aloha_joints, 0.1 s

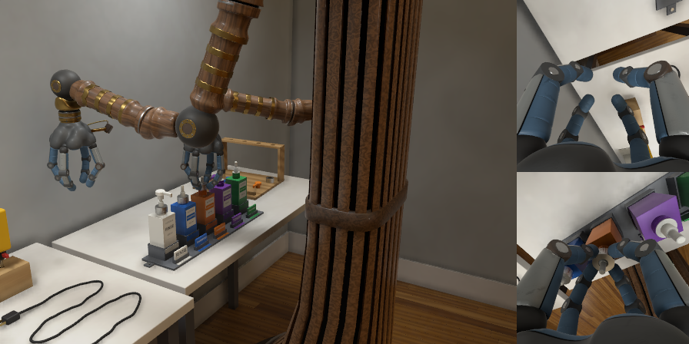R joints -56 -6 12 108 3 -98 -150, 397 54 178, 3 7 -100, -97 -23 -5, 29, tips 0 -23 179, 25 0 178, 0 26 178, -24 0 179. L joints 31 13 -22 95 5 -107 17, 614 364 234, 0 -1 -100, -91 -43 0, 50, tips 0 35 178, 34 0 179, 0 -35 179, -35 0 179. Torso joints 643. Base. Camera -549 1271 698, 49 -82 -30, -86 -52 0
[0.543, 0.235, -0.379, 1.658, 0.096, -1.873, 0.294, 0.26, 0.000, 0.035, 0.178, 0.034, 0.000, 0.179, 0.000, -0.035, 0.179, -0.035, 0.000, 0.179, -0.970, -0.102, 0.218, 1.890, 0.051, -1.714, -2.614, 0.15, 0.000, -0.023, 0.179, 0.025, 0.000, 0.178, 0.000, 0.026, 0.178, -0.024, 0.000, 0.179, 0.643, 0.000, 0.000, 0.000]

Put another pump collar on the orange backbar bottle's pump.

[0.543, 0.236, -0.379, 1.658, 0.096, -1.873, 0.294, 0.26, 0.000, 0.035, 0.179, 0.035, 0.000, 0.178, 0.000, -0.035, 0.178, -0.035, 0.000, 0.178, -0.970, -0.104, 0.216, 1.881, 0.051, -1.700, -2.613, 0.07, 0.000, -0.012, 0.174, 0.011, 0.000, 0.172, 0.000, 0.012, 0.171, -0.009, -0.001, 0.171, 0.643, 0.000, 0.000, 0.000]
